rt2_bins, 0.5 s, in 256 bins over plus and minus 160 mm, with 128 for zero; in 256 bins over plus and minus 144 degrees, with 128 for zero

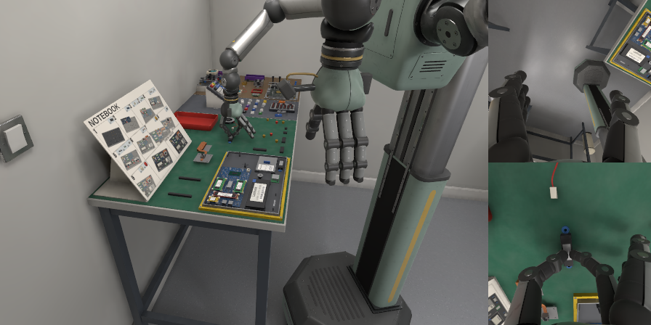R 465 -407 28, 0 0 -100, -95 30 0, 1, tips 0 -11 144, 23 94 137, 0 7 146, -23 92 138. L 396 361 359, 0 0 -100, 1 -100 0, 126, tips 0 76 145, 23 -74 147, 0 -74 147, -23 -74 147. Base. Camera 615 798 620, -14 -84 -52, -99 17 0

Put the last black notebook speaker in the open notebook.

0 127 132 154 128 128 128 255 128 128 128 128 124 130 128 128 128 128 125 130 128 128 128 128 128 128 0 128 128 128 128 128 128 128 128 128 128 128 128 128 128 128
